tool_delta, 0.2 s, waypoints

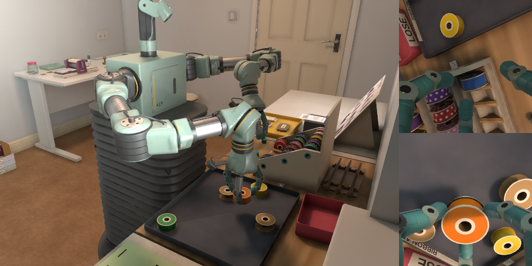R 127 521 786, 5 100 8, 29 -9 95, 48, tips 0 -32 146, 27 16 146, -28 16 146. L 207 446 1033, 14 86 -49, -87 34 36, 52, tips 0 53 147, 21 -12 147, -21 -12 147. Base. Camera 594, 0 39 92, 100 -1 0

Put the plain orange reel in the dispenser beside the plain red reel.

R502575462468492500485t500510497i487493495m514492495 L532507480500525491501t500500500i500500500m500499500 B500500500
